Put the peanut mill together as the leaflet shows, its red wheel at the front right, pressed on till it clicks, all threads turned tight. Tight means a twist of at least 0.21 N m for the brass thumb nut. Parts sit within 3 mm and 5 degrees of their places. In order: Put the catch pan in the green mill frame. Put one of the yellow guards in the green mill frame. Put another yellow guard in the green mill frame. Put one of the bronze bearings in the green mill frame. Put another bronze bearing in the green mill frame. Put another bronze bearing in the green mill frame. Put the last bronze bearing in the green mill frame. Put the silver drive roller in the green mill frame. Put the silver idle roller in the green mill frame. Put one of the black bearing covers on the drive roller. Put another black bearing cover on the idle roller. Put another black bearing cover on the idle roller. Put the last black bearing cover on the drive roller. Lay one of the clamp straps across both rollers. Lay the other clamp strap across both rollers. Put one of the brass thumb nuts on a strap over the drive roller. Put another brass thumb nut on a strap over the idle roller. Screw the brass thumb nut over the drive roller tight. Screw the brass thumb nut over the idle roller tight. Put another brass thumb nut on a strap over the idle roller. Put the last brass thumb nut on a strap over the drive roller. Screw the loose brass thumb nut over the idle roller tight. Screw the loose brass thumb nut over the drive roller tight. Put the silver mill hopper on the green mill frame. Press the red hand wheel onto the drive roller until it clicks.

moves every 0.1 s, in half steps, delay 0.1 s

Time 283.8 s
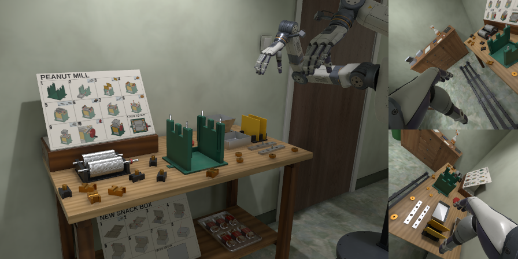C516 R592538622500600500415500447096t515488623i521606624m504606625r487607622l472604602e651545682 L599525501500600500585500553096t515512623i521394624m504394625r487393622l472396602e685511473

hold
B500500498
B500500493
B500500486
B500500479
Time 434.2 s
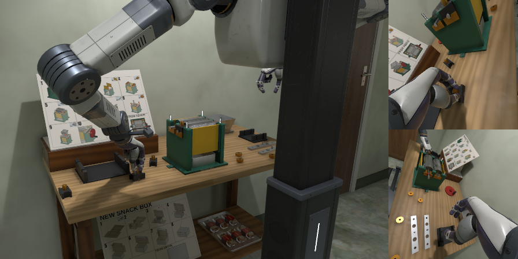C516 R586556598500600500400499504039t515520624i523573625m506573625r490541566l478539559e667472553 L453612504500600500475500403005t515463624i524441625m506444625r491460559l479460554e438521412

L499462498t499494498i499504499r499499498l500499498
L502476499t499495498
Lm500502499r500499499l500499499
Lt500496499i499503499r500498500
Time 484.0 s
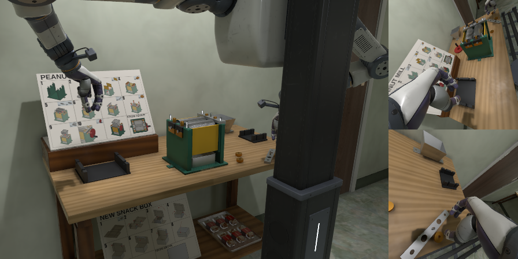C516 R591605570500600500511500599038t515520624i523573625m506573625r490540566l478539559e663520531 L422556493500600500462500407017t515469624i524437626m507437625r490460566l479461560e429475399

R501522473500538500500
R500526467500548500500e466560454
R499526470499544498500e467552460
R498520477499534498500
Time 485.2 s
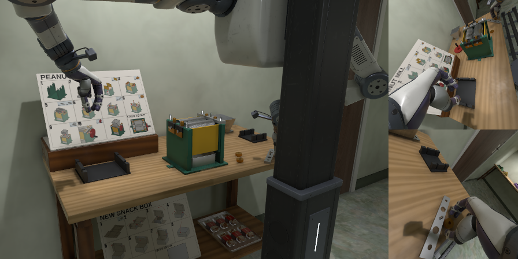C516 R592618562500600500547500588038t515520624i523573625m506573625r490540566l478539559e653536518 L422556493500600500462500407017t515469624i524437626m507437625r490460566l479461560e429475399

hold
hold
Rt500505500i500496500m500495500
hold
Rt500505500i500496500m500495500
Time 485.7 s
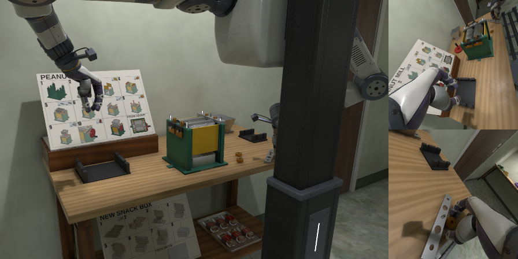C516 R592619562500600500547500588034t515522624i523571625m506571625r490540566l478539559e653536518 L422556493500600500462500407017t515469624i524437626m507437625r490460566l479461560e429475399

Rt500505500i500496500m500495500
Rt500504500i500496500m500495500
Rt500505500i500496500m500495500
Rt500500499i500496500m500499500
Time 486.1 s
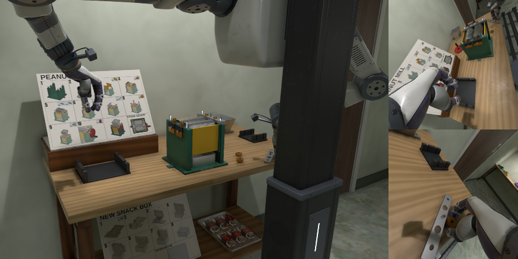C516 R592619562500600500547500588024t515527625i523567625m506566625r490540566l478539559e653536518 L422556493500600500462500407017t515469624i524437626m507437625r490460566l479461560e429475399

Rt500503499i500499500m500498499
Rt501509497i500497499m500496498r500500499l501500499
Rt501516496i499495498m500494497r500500497l501500497
R500498500t501517496i499494498m500493497
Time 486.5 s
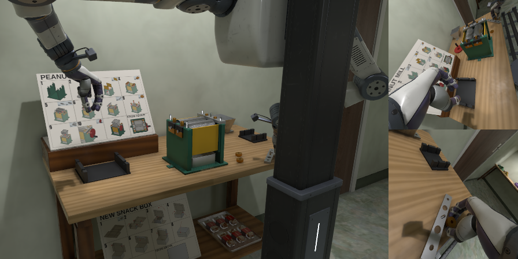C516 R592619562500600500547500588022t515528624i524565625m506564625r490540565l479539559e653536518 L422556493500600500462500407017t515469624i524437626m507437625r490460566l479461560e429475399

R500486500t501515496i499493498r500500497l501500497
R500472500r500500497l501501498
R500462500l501501498
R500464500r500500497l500500498e509488511
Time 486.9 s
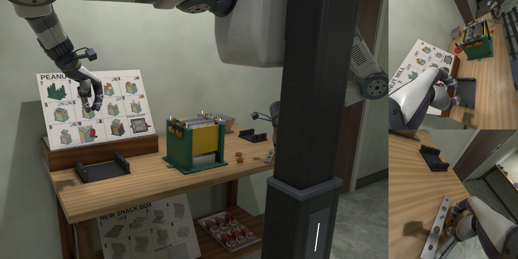C516 R592616562500600500547500588020t515530624i524566625m507564625r490540562l479539555e654536518 L422556493500600500462500407017t515469624i524437626m507437625r490460566l479461560e429475399

R500476500e507492510
Rr500501497l500500498e501498506
hold
hold
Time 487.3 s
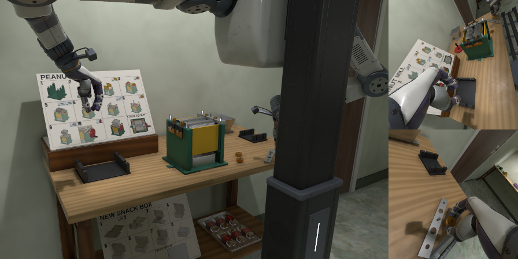C516 R592612562500600500547500588020t515530624i524566625m507564625r491540558l479540553e655534519 L422556493500600500462500407017t515469624i524437626m507437625r490460566l479461560e429475399

R486490508502500499500r499501499l500501499
R472480515
R453474523
R444474527r500501499l500501499
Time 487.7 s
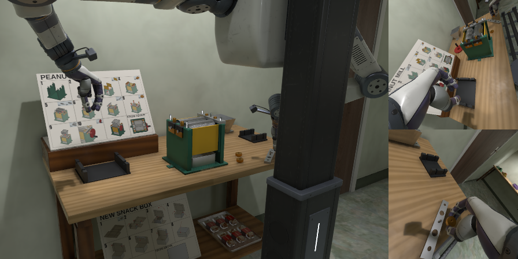C516 R588609564500600501547499588020t515530624i524566625m507564625r490541557l479541552e652537520 L422556493500600500462500407017t515469624i524437626m507437625r490460566l479461560e429475399

R451482522
R464490516
R468498512503500501500
R464504512e467520510
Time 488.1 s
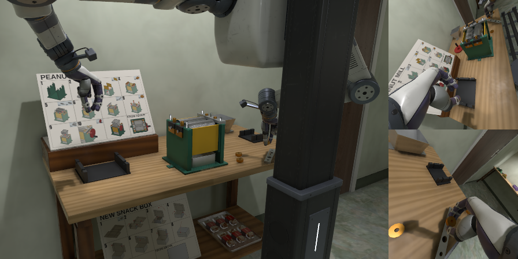C516 R580606568500600501547499588020t515530624i524566625m507564625r490542556l478542551e647541522 L422556493500600500462500407017t515469624i524437626m507437625r490460566l479461560e429475399

R454524510e456526509
R451544509
R462550504502500499500
R481542502
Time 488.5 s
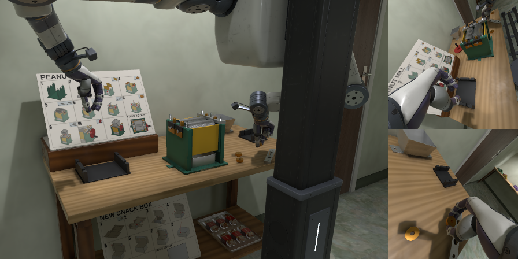C516 R572610570500600502547499588020t515530624i524566625m507564625r490542556l478542551e638546523 L422556493500600500462500407017t515469624i524437626m507437625r490460566l479461560e429475399

R494534501
R500530500501500502500
R500520500
hold
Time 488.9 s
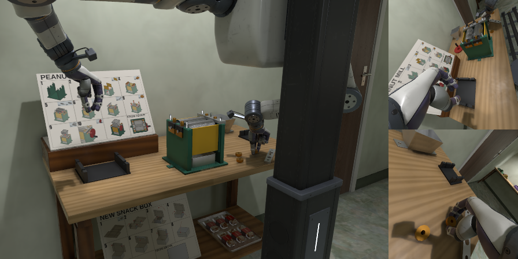C516 R569619571500600503547498588020t515530624i524566625m507564625r490542556l478542551e634549522 L422556493500600500462500407017t515469624i524437626m507437625r490460566l479461560e429475399

hold
hold
hold
R502498499t501507498i499496499m500496499
Rt500501500i500499500m500499500
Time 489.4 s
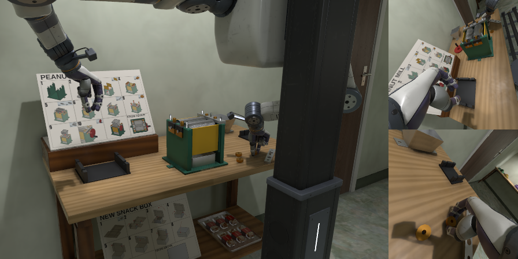C516 R569619571500600503547498588021t515529624i524566625m507564625r490542556l478542551e634549522 L422556493500600500462500407017t515469624i524437626m507437625r490460566l479461560e429475399

R500498500t500498500i500502500m500502500
R498496501t500496500i500504500m500504500
R500482500i500505500m500504500
R502470499500496500500t500500499i500501500m500501500
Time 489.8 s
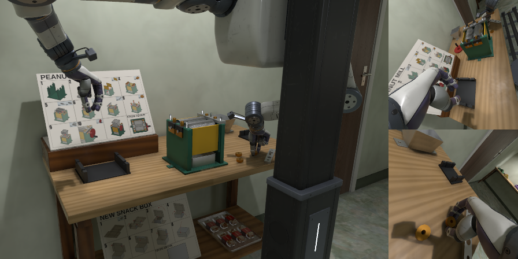C516 R569618571499600503547498588028t515525624i524569625m507568625r490542556l478542551e634548522 L422556493500600500462500407017t515469624i524437626m507437625r490460566l479461560e429475399

R507468497499480498500t500494500i500504500m500506500r500498503l501498503
R512472497499462498500i500504500r500498506l500498505e553462529
R517480494498444501500r500499505l500499504e570444539
R522484495498436501500r500500503l500500502e576430542
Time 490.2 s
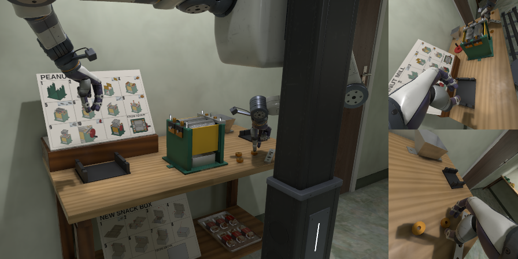C516 R571612570500600502526498597038t515520624i524574625m507573625r490540561l478540555e643542527 L422556493500600500462500407017t515469624i524437626m507437625r490460566l479461560e429475399

R523488492498430501500r500500502l500500502e573422544
R521490493500430500500r500499503e565420547
R523492492498430501500r500500502
R521494493497432499500r500500502l500500502
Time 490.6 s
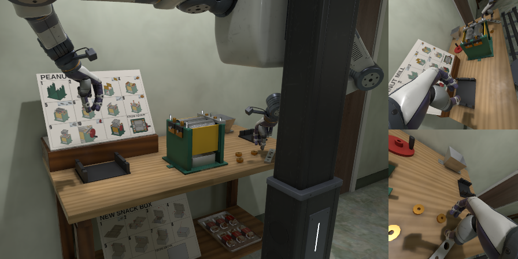C516 R575610569499600502484498599039t515520624i524574625m507574625r490540564l478540557e654530533 L422556493500600500462500407017t515469624i524437626m507437625r490460566l479461560e429475399

R520496495500440500500
R517498494500450500500r500500502
R514500496498462501500l501500501
R508500499498472501500
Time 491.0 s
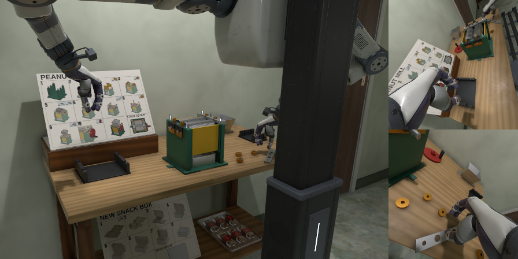C516 R579609567500600501445499583040t515519624i524574625m507574625r490540566l478540559e662515541 L422556493500600500462500407017t515469624i524437626m507437625r490460566l479461560e429475399

R508500499500478500500
R508500499500476500500
R512500497500466500500
R514500496500458500500
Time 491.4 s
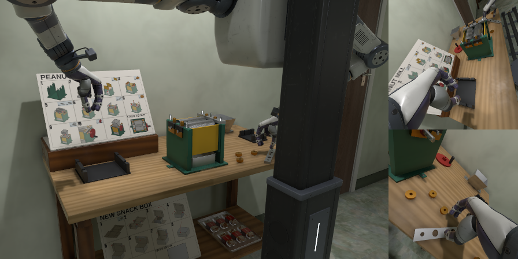C516 R580609567500600500430499571040t515519624i524574625m507574625r490540566l479540559e663510544 L422556493500600500462500407017t515469624i524437626m507437625r490460566l479461560e429475399

R518502496500448500500
R519504494499444498500
R518504496500454500500
R512504497500468500500
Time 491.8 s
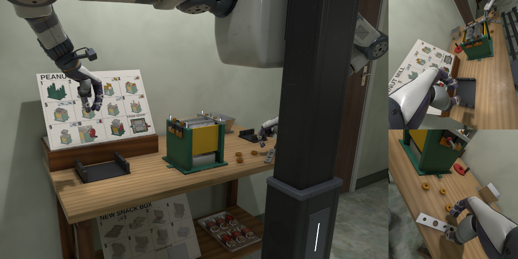C516 R584610566500600501410500543040t515519624i524574625m507574625r490540566l479540559e663503549 L422556493500600500462500407017t515469624i524437626m507437625r490460566l479461560e429475399

R508504499498482501500
R502502499
hold
hold
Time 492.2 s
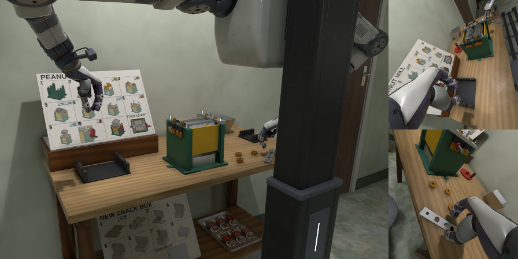C516 R585610566500600500407500536040t515519624i524574625m507574625r490540566l479540559e663502551 L422556493500600500462500407017t515469624i524437626m507437625r490460566l479461560e429475399

hold
R500510500
R500522500
R499532498
R498536501
R498534501
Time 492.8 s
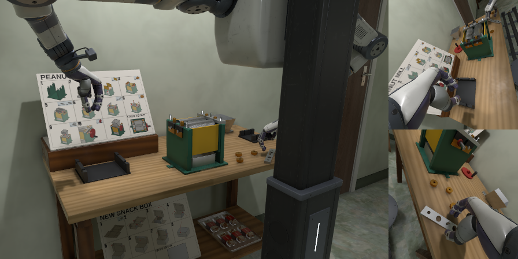C516 R585615565500600500407500536040t515519624i524574625m507574625r490540566l479540559e661506549 L422556493500600500462500407017t515469624i524437626m507437625r490460566l479461560e429475399

R500528500502500499500
R499516498
hold
Rt500505500i500495500m500495500
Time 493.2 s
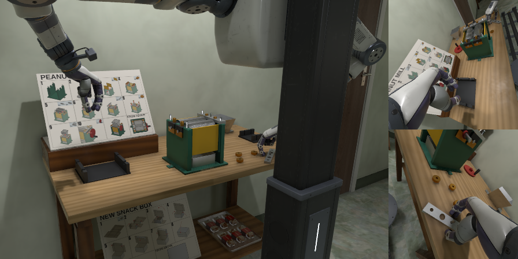C516 R584619566500600500407500536040t515519624i524574625m507574625r490540566l479540559e661510548 L422556493500600500462500407017t515469624i524437626m507437625r490460566l479461560e429475399

hold
hold
Rt500504500i500495500m500495500
Rt500504500i500495500m500495500
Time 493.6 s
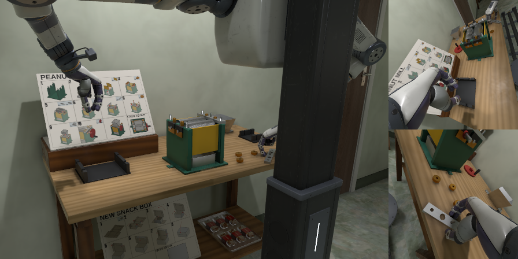C516 R585619565500600500407500536033t515521624i524570625m507569625r490540566l479540559e661509548 L422556493500600500462500407017t515469624i524437626m507437625r490460566l479461560e429475399

Rt500505500i500495500m500495500
Rt500505500i500495500m500495500
Rt500506500i500495500m500495500
Rt500506500i500495500m500495500
